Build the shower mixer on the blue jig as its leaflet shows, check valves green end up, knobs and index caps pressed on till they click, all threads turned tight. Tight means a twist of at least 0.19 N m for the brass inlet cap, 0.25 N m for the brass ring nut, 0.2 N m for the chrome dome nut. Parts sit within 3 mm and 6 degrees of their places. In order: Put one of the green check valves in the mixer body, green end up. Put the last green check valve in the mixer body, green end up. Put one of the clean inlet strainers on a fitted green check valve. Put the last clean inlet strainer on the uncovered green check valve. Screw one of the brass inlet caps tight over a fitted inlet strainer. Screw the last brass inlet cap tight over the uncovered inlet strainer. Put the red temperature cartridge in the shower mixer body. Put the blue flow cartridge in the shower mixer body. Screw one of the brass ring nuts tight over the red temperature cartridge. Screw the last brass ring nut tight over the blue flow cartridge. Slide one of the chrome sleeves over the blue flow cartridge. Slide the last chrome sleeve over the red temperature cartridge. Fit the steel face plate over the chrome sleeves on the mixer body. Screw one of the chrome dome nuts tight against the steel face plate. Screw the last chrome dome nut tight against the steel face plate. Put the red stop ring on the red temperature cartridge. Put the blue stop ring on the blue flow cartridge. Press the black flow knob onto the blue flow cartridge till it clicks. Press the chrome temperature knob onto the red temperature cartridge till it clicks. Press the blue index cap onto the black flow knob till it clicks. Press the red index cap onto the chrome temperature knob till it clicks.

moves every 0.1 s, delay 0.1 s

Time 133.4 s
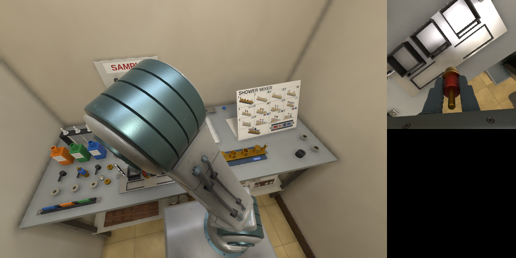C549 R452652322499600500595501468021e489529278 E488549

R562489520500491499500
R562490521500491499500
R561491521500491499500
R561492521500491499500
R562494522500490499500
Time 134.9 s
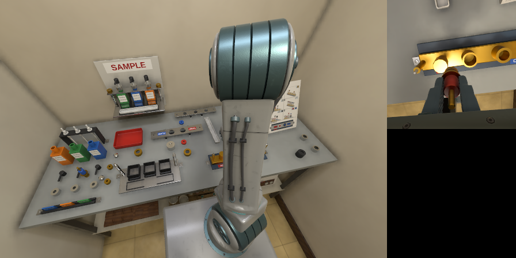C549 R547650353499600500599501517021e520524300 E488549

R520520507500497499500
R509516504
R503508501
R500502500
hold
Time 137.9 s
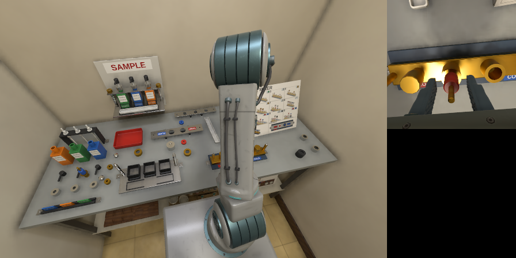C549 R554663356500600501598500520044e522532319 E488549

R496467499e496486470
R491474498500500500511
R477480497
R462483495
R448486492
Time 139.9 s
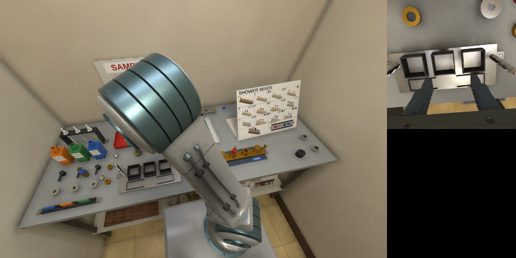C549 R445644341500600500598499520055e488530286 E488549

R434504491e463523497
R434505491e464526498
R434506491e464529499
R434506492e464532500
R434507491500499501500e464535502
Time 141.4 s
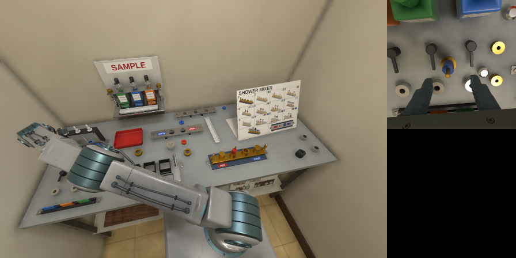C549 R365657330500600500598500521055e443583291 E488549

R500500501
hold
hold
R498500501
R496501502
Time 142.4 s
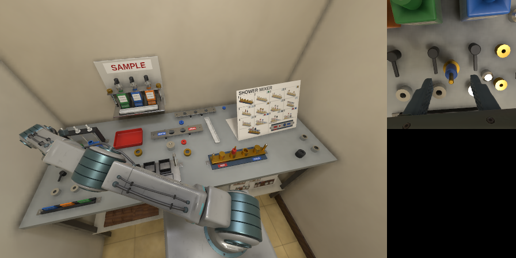C549 R363662331500600500598500521055e442588293 E488549

R500526500
R500523500
R500518500
R500510500
R500503500
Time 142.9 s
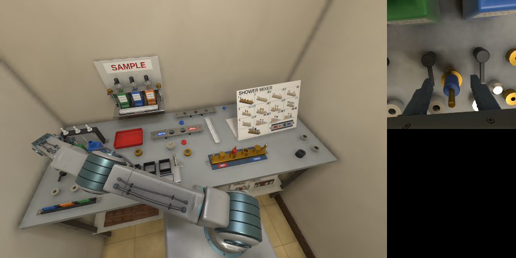C549 R363673331500600500598500521055e440593293 E488549

hold
R501499499500500500460
R500499499500500500460
R500500500500500500460
R500500501500500500479
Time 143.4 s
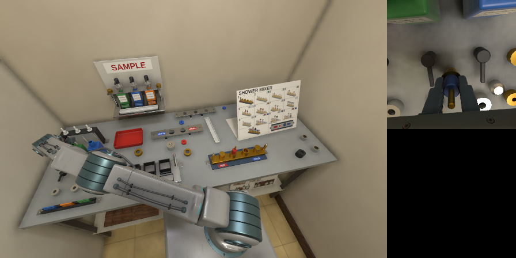C549 R363674331500600500598500521021e440594293 E488549

hold
R501500500
hold
hold
hold
R500494500
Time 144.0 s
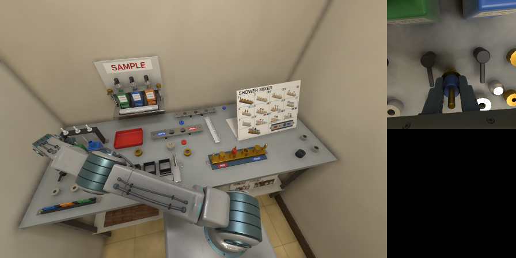C549 R363674331500600500598500521021e440593293 E488549

R502488501
R507480506
R515476512
R526473521
R537474528
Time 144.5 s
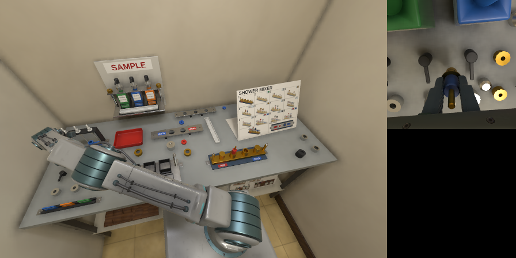C549 R368665334499600500598500521021e442587293 E488549

R545476533e520458505
R550479535e521462506
R552482534
R553484533
R555485532
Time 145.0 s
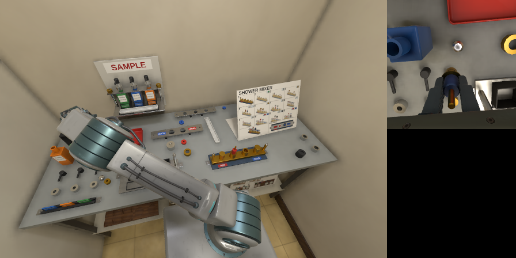C549 R392655351499600500598501521021e453566296 E488549

R556487530
R557488527
R558489526
R559490524e525479508
R560491523e525480507
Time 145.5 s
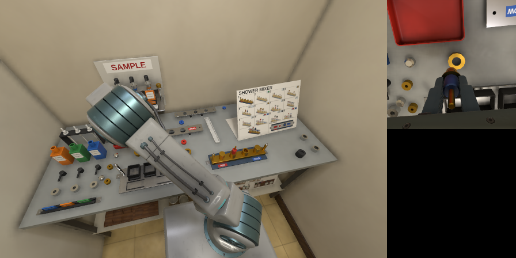C549 R422648366499600500598501521021e467551302 E488549

R560492520e526481507
R561492518e527482507
R562493515e527483506
R563493513e528484505
R563495510e528485505
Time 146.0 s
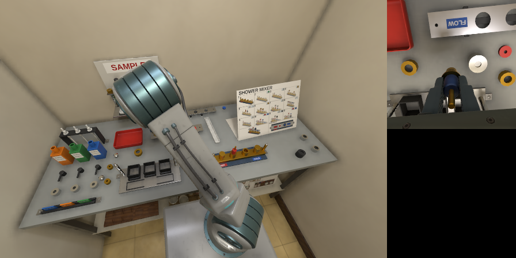C549 R453645376499600500598501521021e481541306 E488549

R564495508e527486504
R564496506
R564497503
R564498500
R564498498
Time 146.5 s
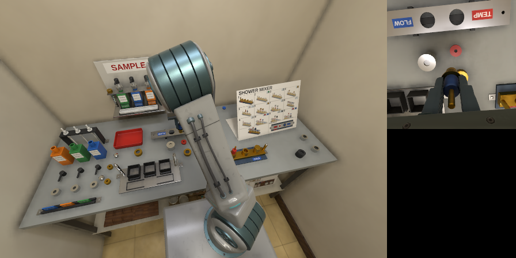C549 R487643379499600501598500521021e495534308 E488549

R564499496
R564500493
R564501491
R563502489e521495500
R562503487e520497501
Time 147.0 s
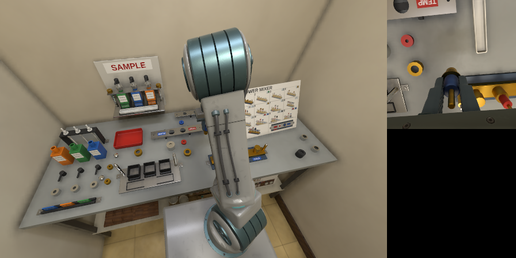C549 R520643376500600501598500521021e510529308 E488549

R561504485e521497502
R562506482e522498505
R561509481e521500507
R559512480
R555515480
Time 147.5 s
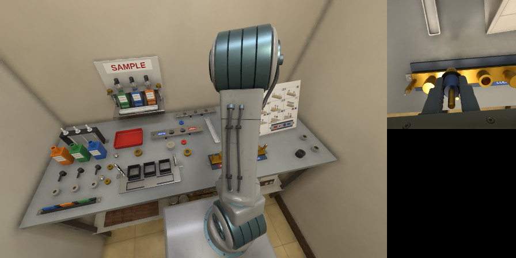C549 R553647367500600501598500521021e521528310 E488549

R546518482
R534520485
R520518491
R509514496
R503507499
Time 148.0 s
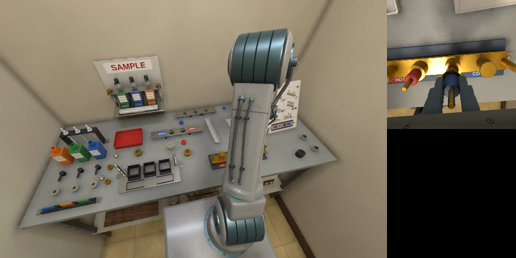C549 R571656360500600501598500521021e531531317 E488549

hold
R500500500
hold
hold
R500502500
R500506500
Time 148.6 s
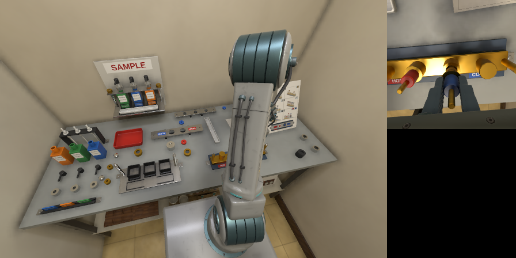C549 R571658359500600501598500521021e532532319 E488549

R500511500
R500513500
R500513500
R500513500
R500511500
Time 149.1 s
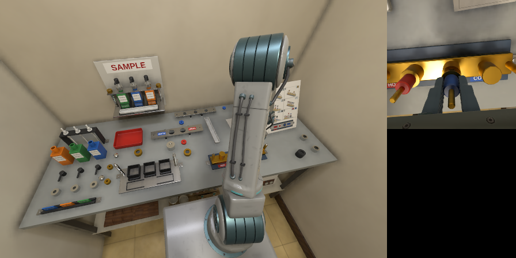C549 R572663360500600501598500521021e533534323 E488549

R500509500
hold
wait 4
R499500500
hold
hold
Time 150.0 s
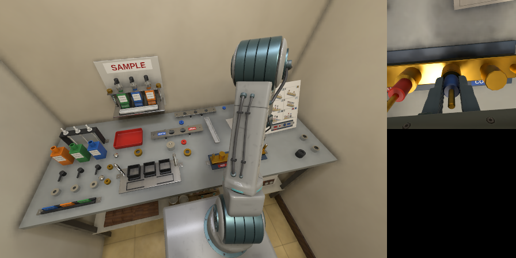C549 R571667360500600501598500521021e534536325 E488549

hold
R500501499500500500523
hold
hold
hold
hold
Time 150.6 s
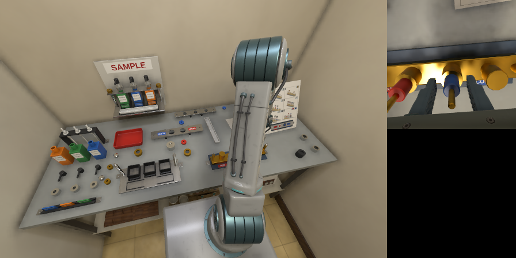C549 R571667359500600501598500521044e535536325 E488549

hold
R500494500
R500486500
R500475500
R500468500
R498469500
R495475501500500500522
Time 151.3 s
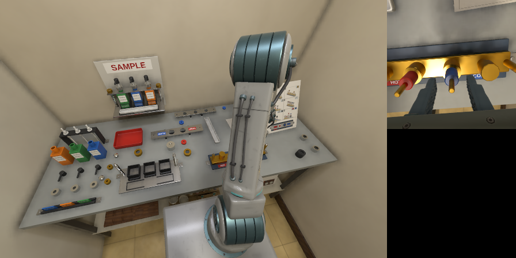C549 R571658359500600501598500521044e532532318 E488549

R485483502e488493486
R473490502
R457497502
R446503503
R440509504
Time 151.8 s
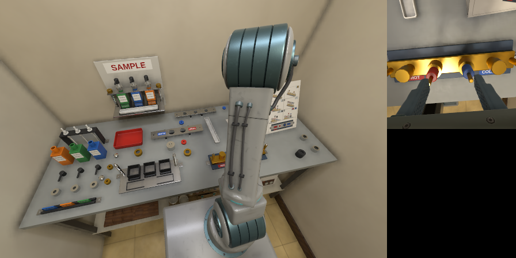C549 R560650360500600501598500521066e526528310 E488549

R438513504
R438516504
R438518504
R439520504
R440522504e467514509
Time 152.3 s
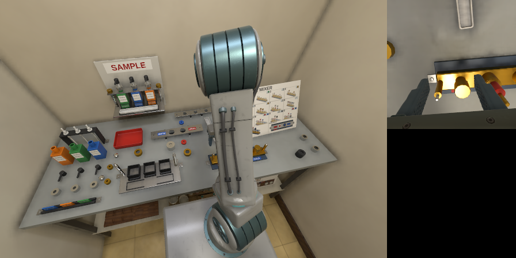C549 R528657362500600501598499521066e513529310 E488549

R441524504e465517510
R443526503e466518511
R452526503e471518512
R463524502
R477519501500500501500
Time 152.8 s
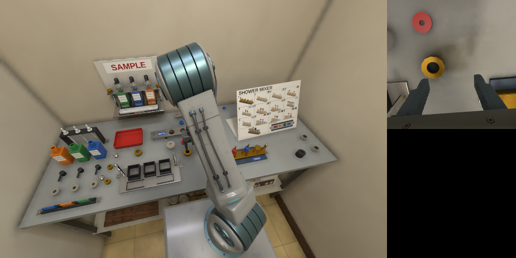C549 R499670364500600500598500521066e496538315 E488549

R488514501
R496507501
hold
hold
hold
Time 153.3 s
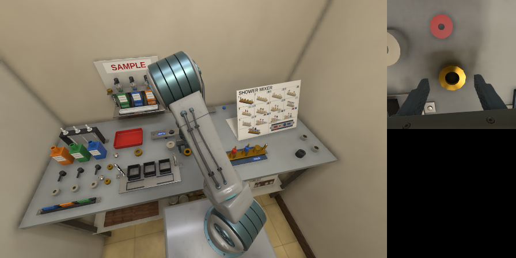C549 R492676364500600500598500521066e491542319 E488549

hold
hold
R501507500
R501514501
R500517501
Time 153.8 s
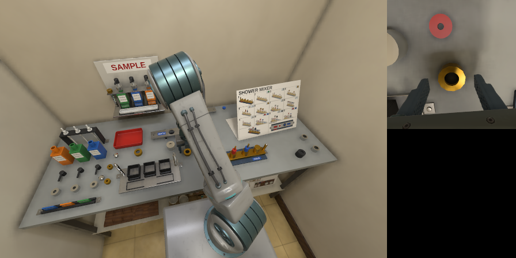C549 R492678365500600500598500521066e491542320 E488549

R500514500
R500508499
R500503500
hold
hold
R500500500500500500460
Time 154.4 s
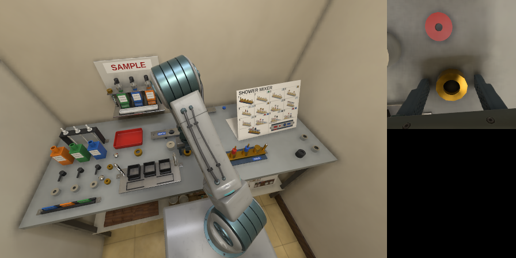C549 R492682365500600500598500521066e491546324 E488549

R500500500500500500460
R500500500500500500460
R501500500500500500490
R501500500500500500490
R500500499500500500490
hold
R500500500
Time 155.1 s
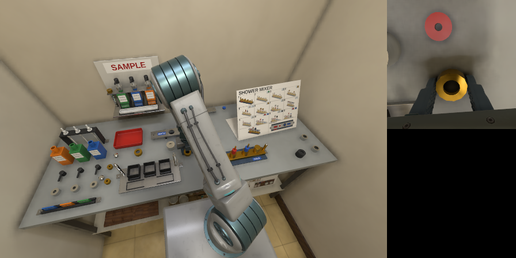C549 R492683365500600500598500521043e491546324 E488549

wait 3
R500494500
R501487500500499500500
R506478499500492500500
R512472498500484500500
R521470497500475500500
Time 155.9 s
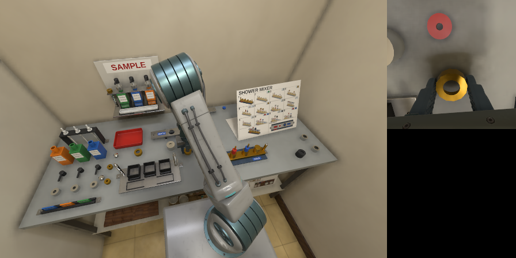C549 R493678364500600500597500525043e493543321 E488549

R526472496500467500500
R530475496500462500500
R531478495500461500500e529484488
R531480495500460499500
R531482495500459499500
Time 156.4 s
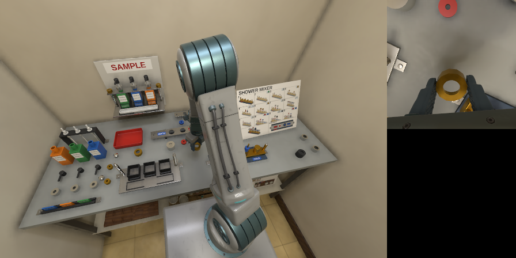C549 R506664363499600501567500574043e508532313 E488549

R532483496500459500500
R533484496500459500500
R532486495500459500500
R532487495500459499500
R532488496500458499500
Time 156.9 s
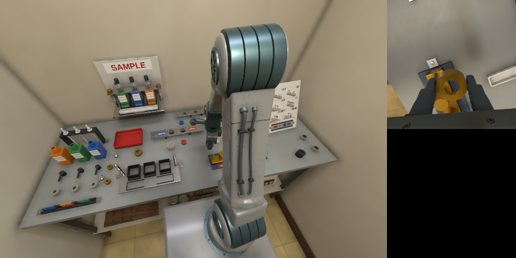C549 R523655360499600501499499600043e522527307 E488549

R533489496500458500500
R533490495500458500500
R532491495500458500500
R532494495500458500500
R531496495500460500500
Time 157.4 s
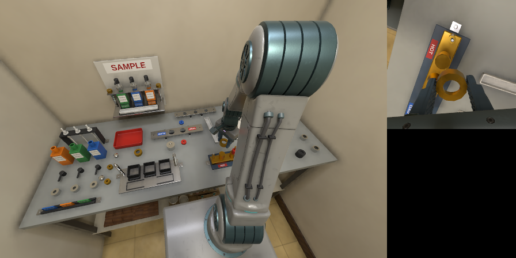C549 R540650358500600501430499572043e532524301 E488549

R523498497500470499500
R514500498500481499500e512501498
R509502499500487500500e520501498
R509502499500489501500e526502496
R509502499500490500500e526502496
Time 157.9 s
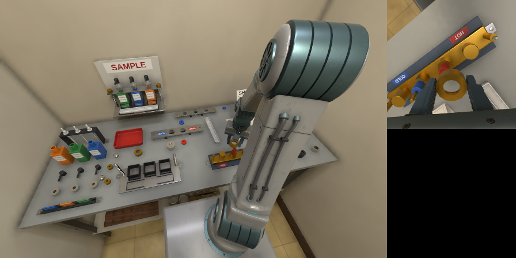C549 R551649356500600500405500531043e540524300 E488549

R506505499500491500500e522503499
R504506500500494500500e515503501
R502504500500497500500e508502501
Re502500500
hold
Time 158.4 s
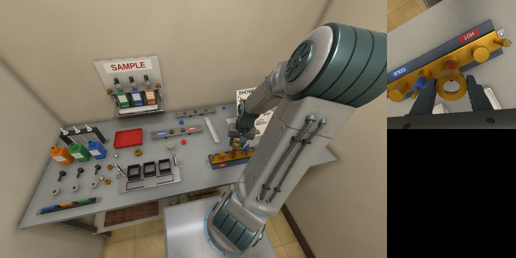C549 R554651356500600500402500518043e549525299 E488549

hold
R500509499
R500517499e514507511
R500520500e519509513
R501517500e517509511
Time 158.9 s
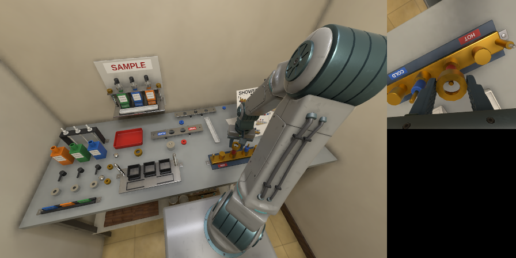C549 R554655355501600500402500518043e552527302 E488549

R500515500e514508510
R500515500e513508510
R500512501
R500509500
R499508500
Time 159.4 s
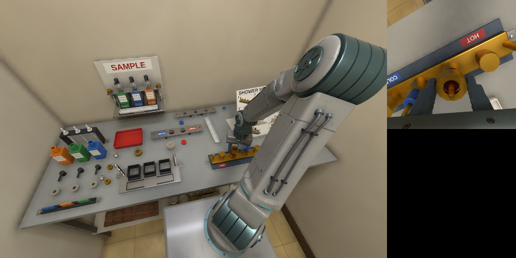C549 R554663355500600500402500518043e559531307 E488549

R500510500
R500510500
R500509500
R500507499
R500505500
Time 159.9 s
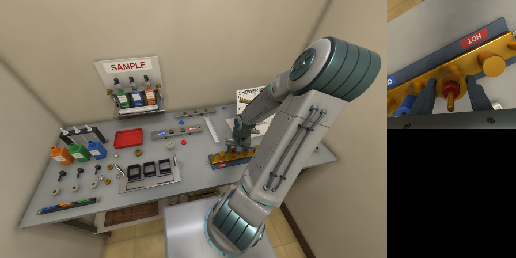C549 R554668356500600500402500518043e560534312 E488549

hold
R500501500
hold
hold
R500501500500522500500
R500501500500545500500
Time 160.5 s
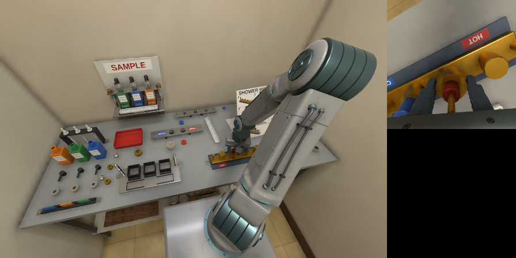C549 R554669356500600500402500518043e560534313 E488549

R500501500500557500500
R500501500500558500500
R500501500500557500500
R500501500500557500500
R500501500500558500500
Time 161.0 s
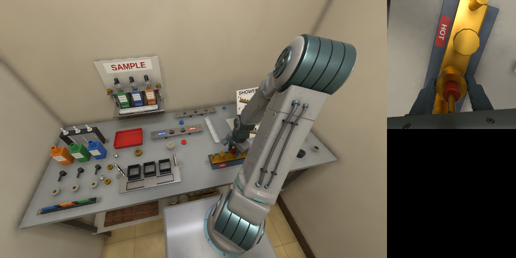C549 R554669356500600501454500589043e552533315 E488549

R500501500500558500500
R500501499500557500500
R500501499500557500500
R500501499500558500500
R500501499500558500500
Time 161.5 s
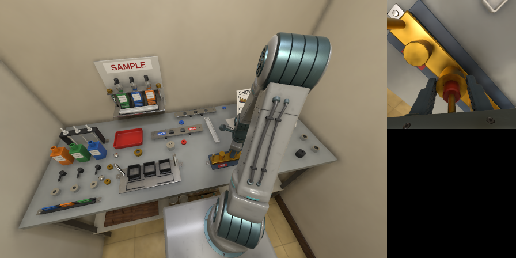C549 R554669356500600501552499585043e544532317 E488549

R500501499500558500500
R500501499500557500500
R500501499500557500500
R500501499500558500500e480503507
R500501499500558500500
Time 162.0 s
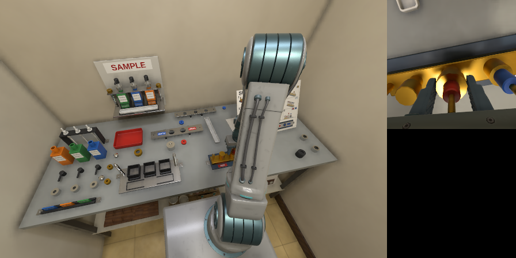C549 R554669356500600501600500500043e536533320 E488549

R500501499500557500500
R500501499500557500500
R500501499500558500500
R500501499500558500500
R500501499500557500500
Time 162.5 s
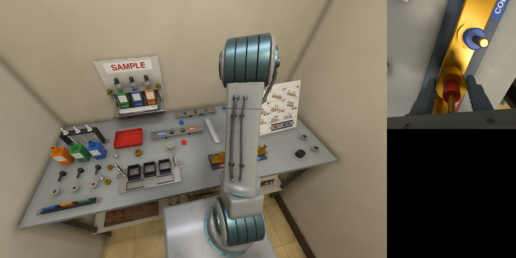C549 R554670356500600501551501414043e526534323 E488549

R500501499500557500500
R500501499500557500500
R499501499500558500500
R499501499500558500500
R499501499500557500500
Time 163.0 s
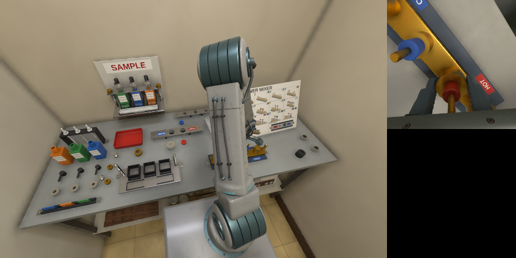C549 R554670356500600501453500411043e516538325 E488549

R500501499500557500500
R500501499500557500500e474514508
R500500499500557500500
R500500500500557500500
R500500500500554500500
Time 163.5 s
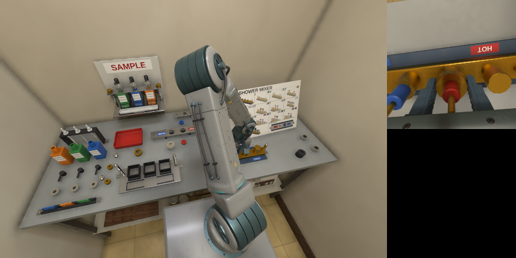C549 R554670356500600501400500494043e504544329 E488549

R500500500500535499500
hold
hold
hold
R500501500500500500510
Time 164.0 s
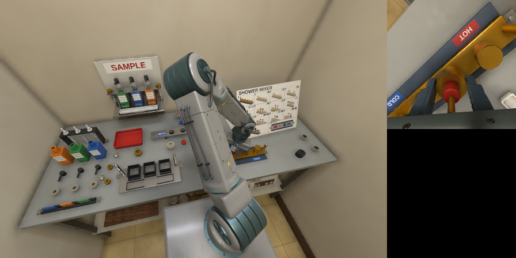C549 R554670356500600501410500544043e498548331 E488549

R500501500500500500509
hold
hold
R500499499500488500500
R501500499500466500500
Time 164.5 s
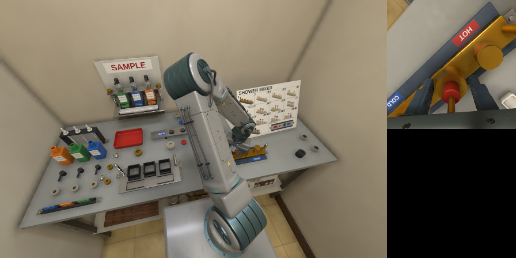C549 R554670356500600501409500542052e498548331 E488549

R501500500500449500500
R500500500500444500500
R500499500500444500500
R500499500500444500500
R500500500500443500500
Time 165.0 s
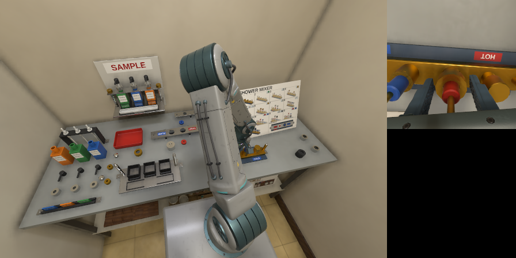C549 R554670356500600501411500454052e508542328 E488549

R500500500500443500500e519492495
R500500500500443500500
R500500501500444500500
R500500501500444500500
R501500500499444500500
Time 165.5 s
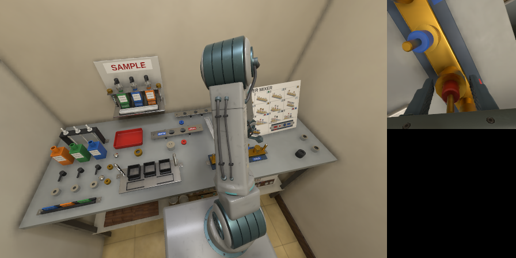C549 R554670356500600501493501400052e518537325 E488549

R500499500499443500500
R500499500500443500500
R500500500500444500500
R500500500500444500500
R499500501500444500500
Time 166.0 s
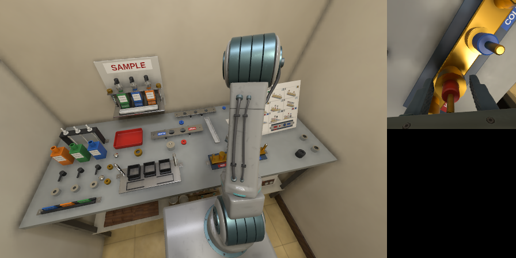C549 R554670356501600501582500442052e529534322 E488549

R500500500500444500500
R500500499499444500500
R500500500499444500500
R500500500500443501500
R500500500500443501500
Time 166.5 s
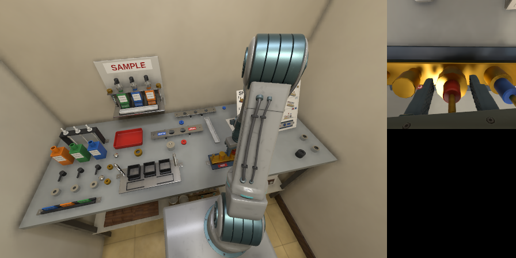C549 R554670356500600500592500540052e538533320 E488549

R500500500500444500500
R499500500500444500500
R499500499500444500500e513500495
R500500499501444500500
R500500500501444500500
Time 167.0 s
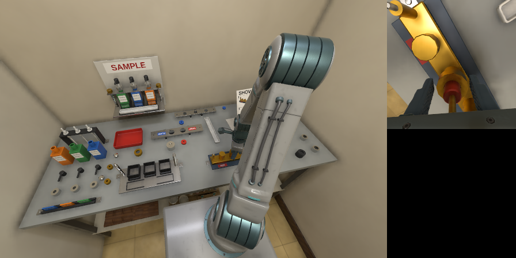C549 R554670356500600500513500599052e546533317 E488549

R500499500500444500500
R501500500500444500500
R500500500500444500500
R500500499500443500500
R500500499500443500500e517503496
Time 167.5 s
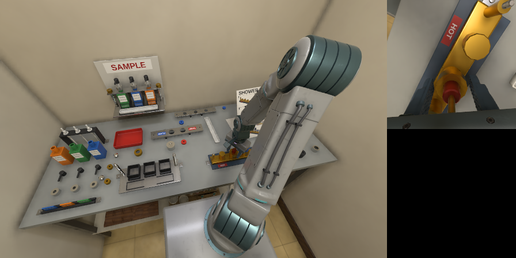C549 R554670356501600501422500563052e555533314 E488549

R500500500500456500500
R500500500500478500500
hold
hold
hold
R500500500500500501460
